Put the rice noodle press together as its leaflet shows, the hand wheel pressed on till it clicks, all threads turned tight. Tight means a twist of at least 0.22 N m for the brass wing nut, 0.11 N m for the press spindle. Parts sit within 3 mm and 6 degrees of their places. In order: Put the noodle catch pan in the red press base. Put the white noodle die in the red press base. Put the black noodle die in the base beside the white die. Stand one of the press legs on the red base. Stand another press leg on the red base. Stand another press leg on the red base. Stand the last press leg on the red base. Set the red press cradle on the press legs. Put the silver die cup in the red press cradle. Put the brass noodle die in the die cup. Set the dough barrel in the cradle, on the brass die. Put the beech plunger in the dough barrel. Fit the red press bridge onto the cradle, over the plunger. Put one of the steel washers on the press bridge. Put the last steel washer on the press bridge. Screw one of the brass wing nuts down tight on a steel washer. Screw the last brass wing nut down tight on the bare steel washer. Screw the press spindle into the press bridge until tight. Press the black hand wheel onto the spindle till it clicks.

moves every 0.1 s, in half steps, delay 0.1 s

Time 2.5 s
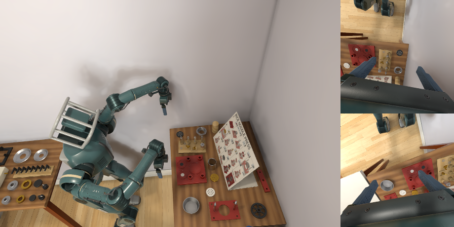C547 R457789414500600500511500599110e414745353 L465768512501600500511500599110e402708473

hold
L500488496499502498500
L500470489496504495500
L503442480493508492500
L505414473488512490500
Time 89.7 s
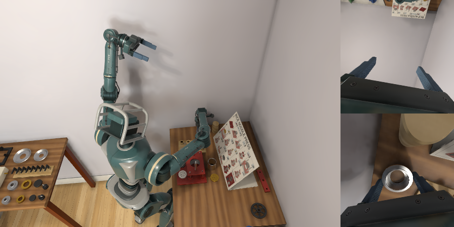C547 R524849522500600500553500415079e519774449 L462650493588539471527511596110e395696481

R480428463500478500500
R475426450500468500500
R469428441500464500500
R466432438498462501500
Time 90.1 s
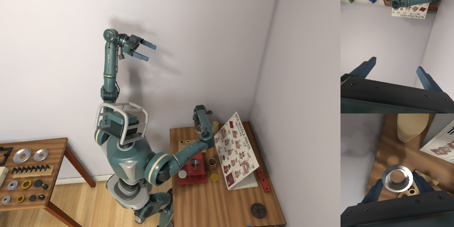C547 R521835516500600501564500423079e526765442 L462650493588539471527511596110e395696481

R466432438498462501500
R469434441498462501500
R471440447500466500500e514464456
R478454459500474500500
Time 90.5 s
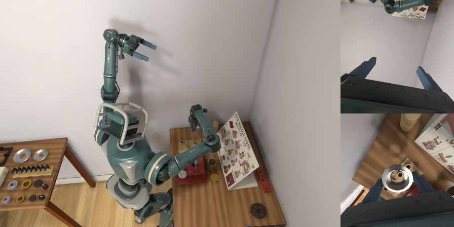C547 R514821503500600500583500444079e531758430 L462650493588539471527511596110e395696481

R486470473498484501500
R493486488498492501500
hold
R499498498
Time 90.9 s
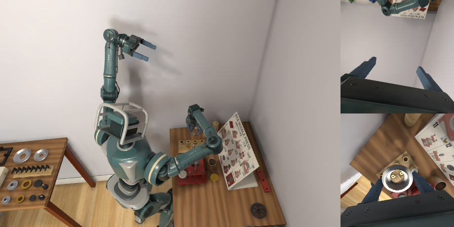C547 R510814497500600500589500455079e532754425 L462650493588539471527511596110e395696480

hold
B500500499
B498498489
B495495471
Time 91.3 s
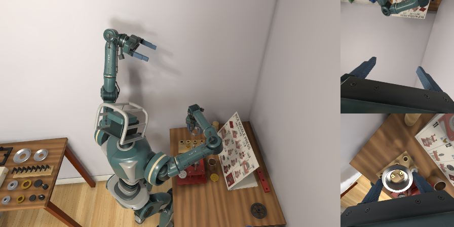C547 R510814496500600500590500455079e532753425 L462650493588539471527511596110e395696480

B492492455
B490490448
B491491453
B494494468
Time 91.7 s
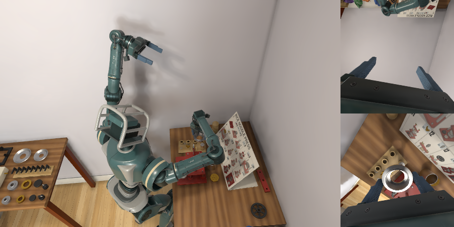C547 R517814483500600500585500447079e532753407 L468650485585539463535511593110e402696477

B498498487
hold
hold
hold
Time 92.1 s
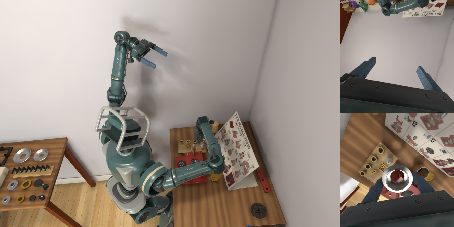C547 R521814472500600500581500441079e531754397 L473650477581539457543511590110e405696475

hold
R508500486500496500500
R519500471500490500500
R536502448500482500500
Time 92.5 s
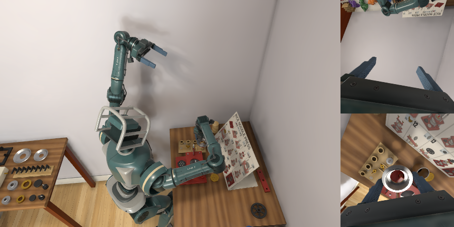C547 R522814471500600500581500442079e531754397 L473650477581539457542511590110e405696476

R549504431500476500500
R551504419500474500500
R546504419500472500500
R524504427498468501500
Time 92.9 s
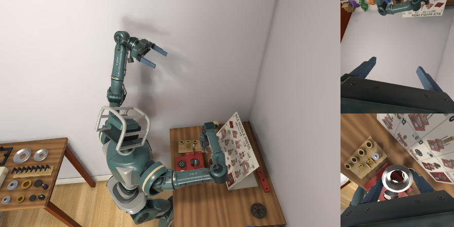C547 R530815460500600500588500453079e533756382 L473650477581539457542511590110e405696476

R496506437497466499500
R458506456499468498500
R426504474500468500500e495496476
R408504489500470500500e499492496
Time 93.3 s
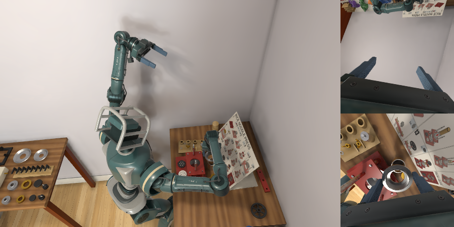C547 R530816444500600500597500478079e531758369 L473650477581539457542511590110e405696476

R404506495498472501500e502494512
R416510497498476501500e504500518
R434514499501482502500e503500518
R461518499501490502500
